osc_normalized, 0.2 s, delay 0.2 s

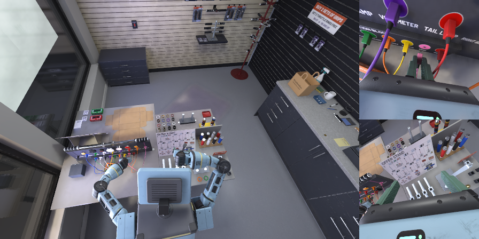R 478 -182 477, 63 -20 -75, -31 -95 -1, 108. L 654 358 64, 62 0 -79, -1 -100 0, 12. Base. Camera -3 -43 1642, 55 -12 -82, -17 -99 3

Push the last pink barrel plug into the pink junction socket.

[0.000, 0.000, 0.000, 0.000, 0.000, 0.000, -0.97, 0.005, -0.012, -0.007, 0.000, 0.000, 0.000, 1.00, 0.000, 0.000, 0.000]
